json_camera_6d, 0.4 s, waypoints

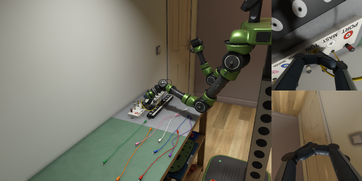R 563 -371 2039, -12 18 98, -99 3 -13, 0, tips 0 -17 145, 12 -21 97, -12 20 147. L 68 122 1715, -40 74 53, -83 -5 -56, 0, tips 0 9 146, 12 21 98, -12 -10 144. Base. Camera 1624, -7 -92 -39
{"right": {"position": [0.563, -0.371, 2.039], "rotation": [0.048, 0.983, -0.176, -0.991, 0.025, -0.130], "gripper": 0.000, "thumb": [0.000, -0.017, 0.145], "index": [0.012, -0.021, 0.097], "middle": [-0.012, 0.020, 0.147]}, "left": {"position": [0.068, 0.122, 1.715], "rotation": [0.388, 0.665, -0.638, -0.829, -0.050, -0.556], "gripper": 0.000, "thumb": [0.000, 0.009, 0.146], "index": [0.012, 0.021, 0.098], "middle": [-0.012, -0.010, 0.144]}, "base": [0.000, 0.000, 0.000]}

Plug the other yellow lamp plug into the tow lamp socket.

{"right": {"position": [0.562, -0.371, 2.039], "rotation": [0.049, 0.983, -0.176, -0.991, 0.026, -0.130], "gripper": 0.000, "thumb": [0.000, -0.017, 0.145], "index": [0.012, -0.021, 0.097], "middle": [-0.012, 0.019, 0.146]}, "left": {"position": [0.069, 0.134, 1.720], "rotation": [0.391, 0.658, -0.644, -0.831, -0.047, -0.554], "gripper": 0.000, "thumb": [0.000, -0.003, 0.141], "index": [0.012, 0.021, 0.098], "middle": [-0.012, 0.008, 0.135]}, "base": [0.000, 0.000, 0.000]}
